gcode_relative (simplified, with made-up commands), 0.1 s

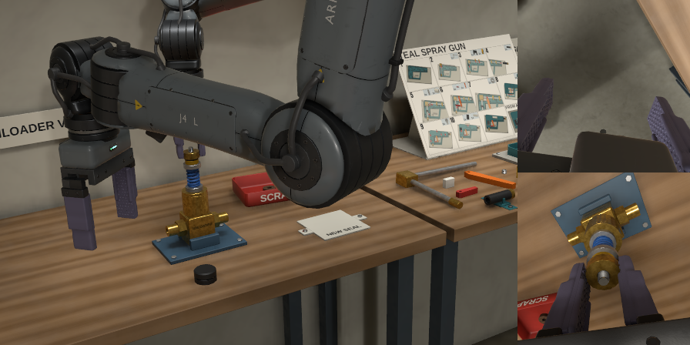R 508 -308 1048, 3 -4 -100, 84 54 0, 30. L 440 90 1072, 0 0 -100, 0 -100 0, 94. Base. Camera -50 794 1421, 34 -88 -33, -94 -34 -5

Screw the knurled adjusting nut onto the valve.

T1 G91 G1 X0.0 Y0.0 Z0.0 A0.0 B0.0 C0.0 S42.8
